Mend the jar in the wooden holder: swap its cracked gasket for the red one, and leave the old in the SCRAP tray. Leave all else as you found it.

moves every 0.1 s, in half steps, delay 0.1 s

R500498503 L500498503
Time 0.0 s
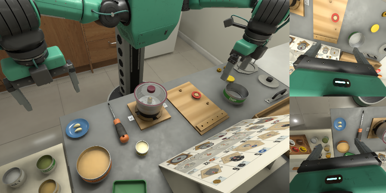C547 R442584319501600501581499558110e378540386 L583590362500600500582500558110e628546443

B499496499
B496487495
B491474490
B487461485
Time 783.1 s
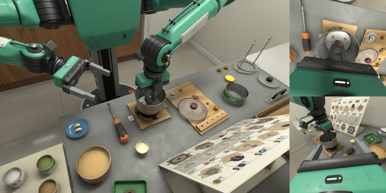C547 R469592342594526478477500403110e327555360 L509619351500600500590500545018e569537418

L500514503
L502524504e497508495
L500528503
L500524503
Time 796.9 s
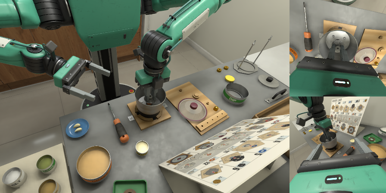C547 R469592342594526478477500403110e327555361 L509616351500600500590500545017e569535419

hold
hold
L499500502
hold
L500502503
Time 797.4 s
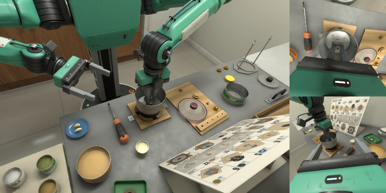C547 R469592342594526478477500403110e327555361 L508617351500600500590500545017e569535419

L500504503
L500506503
L500506503
hold
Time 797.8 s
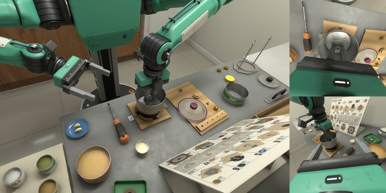C547 R469592342594526478477500403110e327555361 L508618351500600500589500545017e569536418

hold
hold
L500508503
L500518503
L500520503
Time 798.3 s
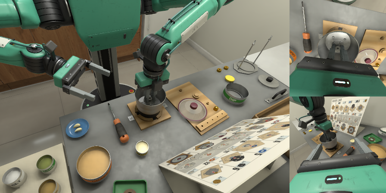C547 R469592342594526478477500403110e327555361 L508619351500600500589500545017e569537418

L502514501
hold
L502502504
hold
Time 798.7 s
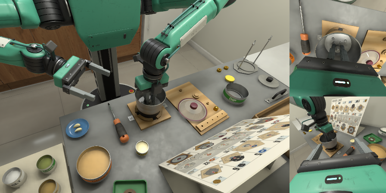C547 R469592342594526478477500403110e327555361 L508622351500600500590500545017e569538417

hold
L500502503500500500510
L500502503500500500507
hold
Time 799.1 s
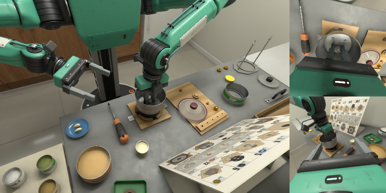C547 R469592342594526478477500403110e327555361 L508622351500600500590500545020e569538417

hold
L502480504
L502448504e495474509
L509422502e499464517
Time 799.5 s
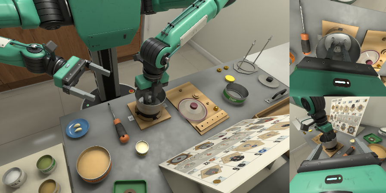C547 R469592342594526478477500403110e327555361 L508620352500600500590500545024e569538417

L520412504e505464525
L545430506500500500503
L573462509
L594486509500498500500
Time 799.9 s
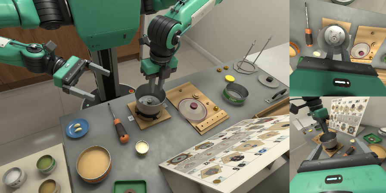C547 R468592342594526478477500403110e327555361 L513605352500600500590500544024e571531423

L607498509e546512544
L612498510e544512545
L612498510e542518543
L610500512e538518542
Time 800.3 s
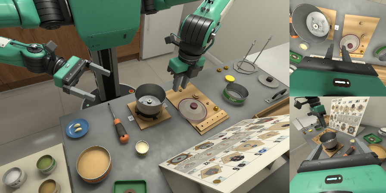C547 R469592342594526478477500403110e327555361 L537604353500600500589500545027e581533433

L612500510e535518542
L610498512e530518536
L609500510e525518532
L599504510500498500500e521518525
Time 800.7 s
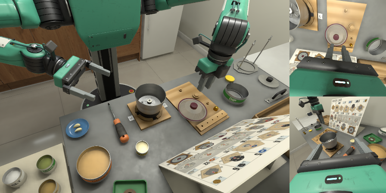C547 R469592342594526478477500403110e327555361 L558604355500600500589500545027e589536443

L586512510
L574530508
L563552506
L543576505e511536496
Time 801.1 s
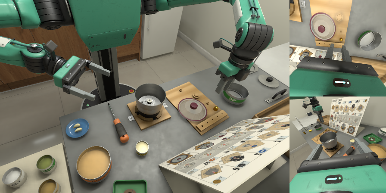C547 R469592342594526478477500403110e327555361 L579609356499600500589501546027e594541448

L520596504e507540488
L506580502e504536485
L499542502
hold
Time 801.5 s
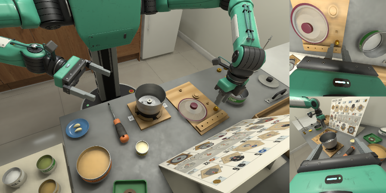C547 R469592342594526478477500403110e327555361 L583626356499600500589500546027e596549447

hold
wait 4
L499498502
hold
hold
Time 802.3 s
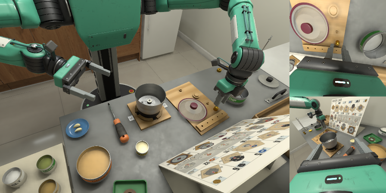C547 R469592342594526478477500403110e327555361 L583626356500600500589500546027e596549447

hold
L499522502
L497546500
L499548502
L500532500
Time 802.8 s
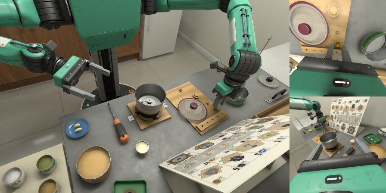C547 R469592342594526478477500403110e327555361 L582631356499600500589501546027e596552446

L500514503
hold
L500498503
L499498502500498500473
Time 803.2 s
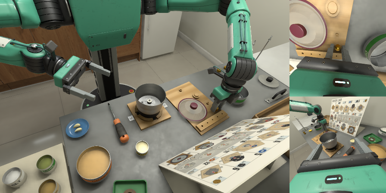C547 R469592342594526478477500403110e327555361 L582635356500600500589501546027e596554446

hold
hold
hold
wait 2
L502478501e495488496
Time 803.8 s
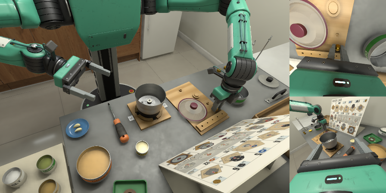C547 R469592342594526478477500403110e327555361 L582635356500600500588501547017e596554446

L502452501e494474500
L499418502e495466506
L496398502e494462508
L490392502e491458505
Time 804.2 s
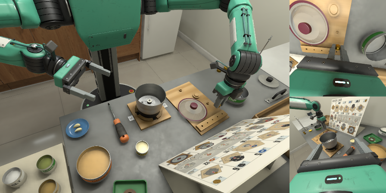C547 R469592342594526478477500403110e327555361 L582626356500600500588500547017e596549447

L479404500e486458498
L459426499500492500500
L436450498500480500500
L414472496500474500500
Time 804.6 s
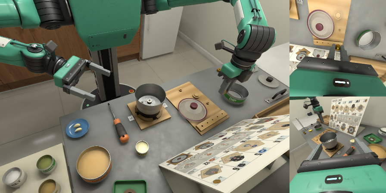C547 R469592342594526478477500403110e327555361 L578607356500600500587500549017e594540448

L399486493500470500500e471476466
L390496494500470500500e467474459
L386498496500468500500e464476456
L386498496500468500500e462478455
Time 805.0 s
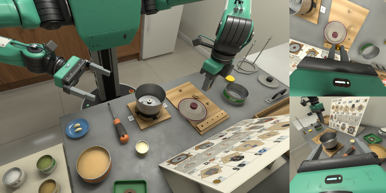C547 R469592342594526478477500403110e327555361 L558603354500600500575500566017e588535442

L386498496500468503500e456478453
L387498494500470503500e452478452
L390498494500470500500e447480451
L387498494500468500500e443480450
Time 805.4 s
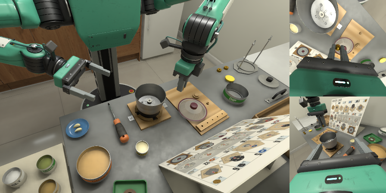C547 R469592342594526478477500403110e327555361 L534603353500600500558500581017e579529433

L393502496499468502500e443484452
L416520497499470502500e452494457
L446538499499468502500
L474530499499448502500
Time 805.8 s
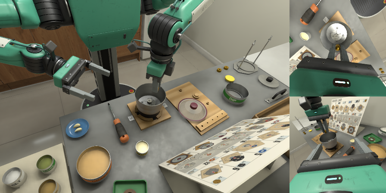C547 R468592342594526478477500403110e327555361 L512605352500600500538500592017e567525423

L493510502500424500500e480484493
L500498503500412500500e476472501
L500496503500410500500
L500498503500410500500
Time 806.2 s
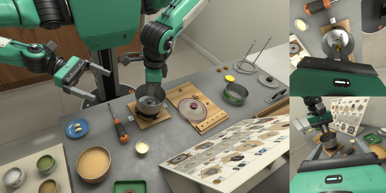C547 R469592342594526478477500403110e327555360 L508609351500600500498500600017e562522421

L502498501500414500500e476474501
L503498503500446500500
L500496503498480499500
L500498503
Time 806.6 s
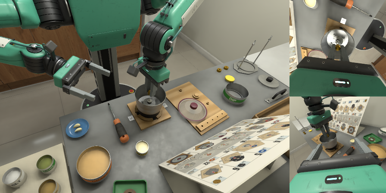C547 R469592342594526478477500403110e327555360 L508609351500600500440500580017e558517422

hold
hold
hold
L502498504
L503498505
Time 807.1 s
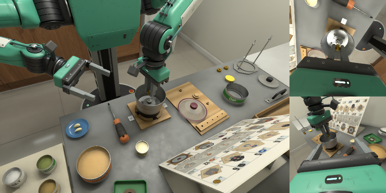C547 R469592342594526478477500403110e327555360 L508609351501600500437501578017e558517422

hold
hold
hold
L502512501500502500500
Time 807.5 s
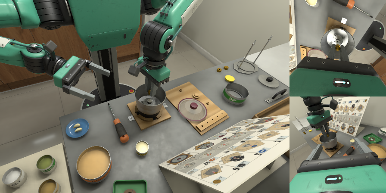C547 R469592342594526478477500403110e327555360 L508609352501600500437501578017e558517422

L502526501500506500500
L502534501500508500500
L502530501499508502500
L500518503
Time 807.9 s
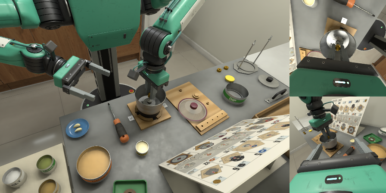C547 R469592342594526478477500403110e327555360 L509614351501600500440500580017e558519420

hold
hold
hold
L500502503
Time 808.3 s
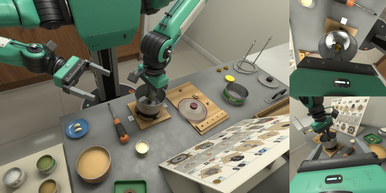C547 R469592342594526478477500403110e327555361 L508616351500600499442500581017e559521420

L502508501
L500510503
L500508503
L502504504
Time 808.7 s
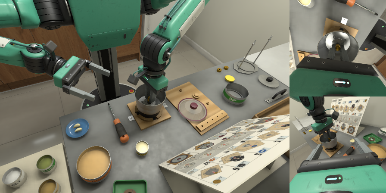C547 R469592342594526478477500403110e327555360 L509618351500600500442500581017e559522419

hold
hold
L500502503501546498500e508518494
L500504503501590498500e519532493
L502504504500610500500
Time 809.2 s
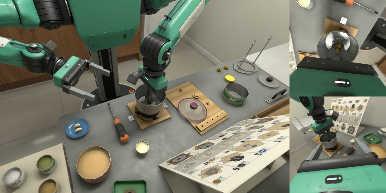C547 R469592342594526478477500403110e327555360 L509618351500600499444501583017e560523419

L502504504500612500500e525538495
L503504503500612500500
L503504503500612500500e519538493
L503504503500610500500
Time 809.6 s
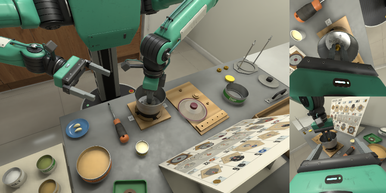C547 R469592342594526478477500403110e327555360 L508618351500600499519501598017e565530418

L503504503500610500500e515534494
L503504503500612500500
L503504503500612500500e512532495
L503504503498612499500
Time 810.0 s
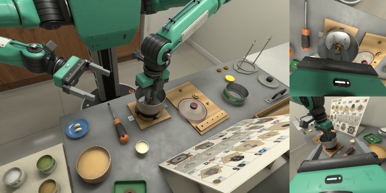C547 R469592342594526478477500403110e327555361 L509618351499600500589501546017e569536418

L503504503498612499500
L503504503500612500500e508528494
L502504501501612498500
L502504501498612499500
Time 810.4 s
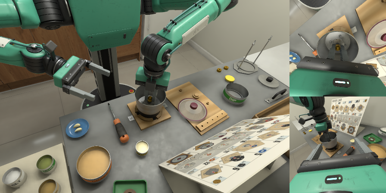C547 R469592342594526478477500403110e327555360 L509618351499600500594501467017e572542418

L502504501498612499500e505524497
L503504503500612500500
L502504501500612500500e504522495
L502504501500612500500
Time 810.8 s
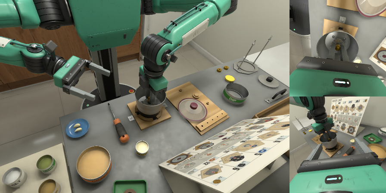C547 R469592342594526478477500403110e327555361 L509618351500600500541500409017e573546417

L502504501498610499500e502522494
L502504501500612500500
L502502501500612500500e503520497
L500502503500612500500
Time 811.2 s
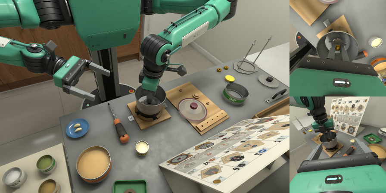C547 R469592342594526478477500403110e327555360 L509618351500600501463501407017e574551417

L500502503499612502500e503518497
L500502503499612502500
L500502503500612500500e503514500
L500502503500612500500
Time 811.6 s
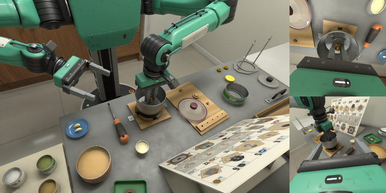C547 R469592342594526478477500403110e327555360 L509618351500600500407500463017e575554416

L500502503500604500500e503514500
L502502504500566500500
L502502504500526500500
L500502503500506500500
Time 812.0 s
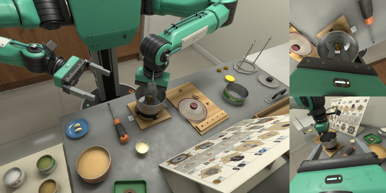C547 R469592342594526478477500403110e327555361 L509618351500600500404500527017e575556416

hold
L500502503500500500510
L500502503500500500509
hold
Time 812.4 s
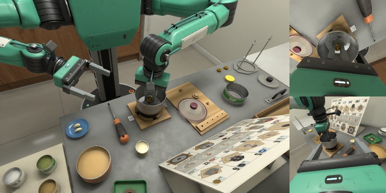C547 R469592342594526478477500403110e327555361 L509618351500600500405500532017e575556416

hold
L502498504500492500500
L502498504500456500500
L500498503500416500500e497494497
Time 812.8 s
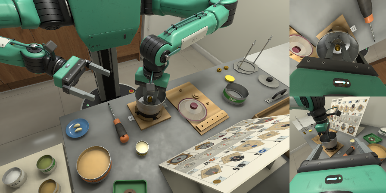C547 R469592342594526478477500403110e327555361 L509619351500600500404500530026e575556416

L500498503500394500500
L502498501500390500500e494486498
L502500501500390500500
L500498503498390499500e496482502
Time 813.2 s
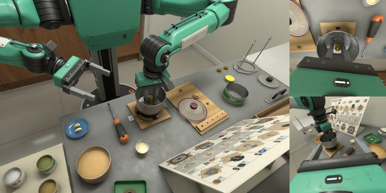C547 R469592342594526478477500403110e327555361 L509619351500600501408501461026e575554416

L500498503498390499500
L500496503500390500500e496482502
L500498503500390500500
L500498503500390500500
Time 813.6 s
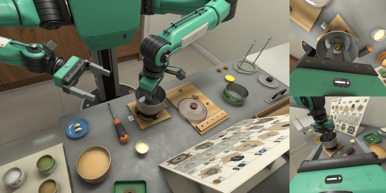C547 R469592342594526478477500403110e327555361 L509619351500600501464501407026e574550417

L500500503499390502500e494484500
L502500501500388500500
L500496503500390500500
L500498503500390500500e493482499
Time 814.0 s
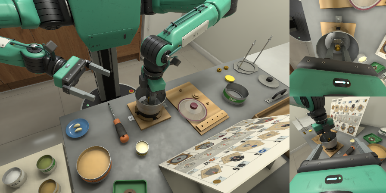C547 R469592342594526478477500403110e327555361 L509619351500600500543500410026e573546417

L503498503500390500500
L500498503500390500500e490478499
L500498503500388500500
L500498503500390500500e487476500
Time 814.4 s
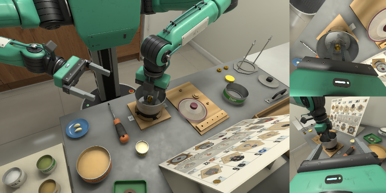C547 R469592342594526478477500403110e327555360 L509619351500600500591500459026e572542417

L500498503500390500500
L500498503500390500500e486474501
L500498503499390502500
L502498501500390500500e483470501
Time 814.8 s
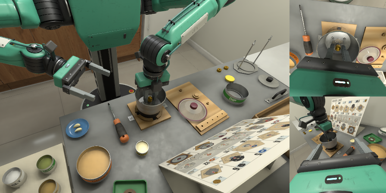C547 R469592342594526478477500403110e327555361 L509619351500600500588500547026e569537418

L500498503500390500500
L499496502500390500500
L500498503500390500500e479472500
L502498501500390500500
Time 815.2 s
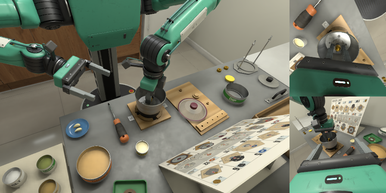C547 R469592342594526478477500403110e327555361 L508619351500600500528500596026e565531418

L500498503500390500500
L502498504500396500500e474470499
L502498504498434499500
hold
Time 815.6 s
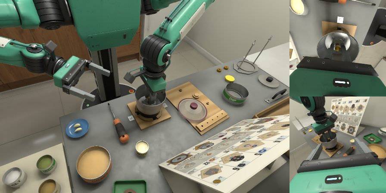C547 R469592342594526478477500403110e327555361 L509619351500600500451500587026e560524418

hold
L502498501499500502500
L502498501499500502474
L500498503500500500500
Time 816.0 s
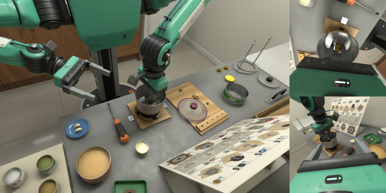C547 R469592342594526478477500403110e327555360 L509619351501600500442500581026e559522419

hold
hold
L500498503500524500500
L500498503500568500500
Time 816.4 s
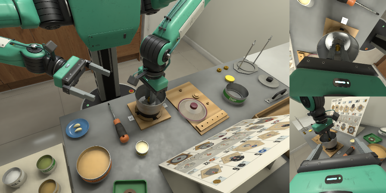C547 R469592342594526478477500403110e327555360 L509619351500600500442500581017e559522419

L500498503500598500500e525536495
L500498503500608500500
L500498503500610500500e522536495
L502498501500610500500
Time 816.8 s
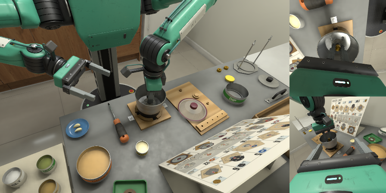C547 R469592342594526478477500403110e327555360 L508619351500600500489500599017e564528418

L502498501500612500500e518532497
L502498501500610500500
L500498503499610502500e515530497
L500500503499610502500
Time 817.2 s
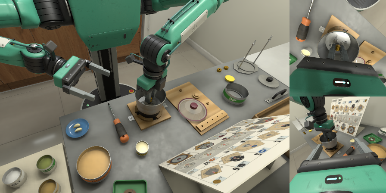C547 R469592342594526478477500403110e327555361 L509619351500600500565500576017e568535418

L500500503500610500500e511528496
L500500503500610500500
L500498503500610500500e508526496
L500498503500610500500
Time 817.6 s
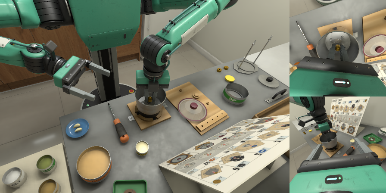C547 R469592342594526478477500403110e327555361 L509619351500600500600500496017e571541417

L500498503500612500500e507522498
L500498503500610500500
L500498503500610500500e505522497
L500498503499610502500
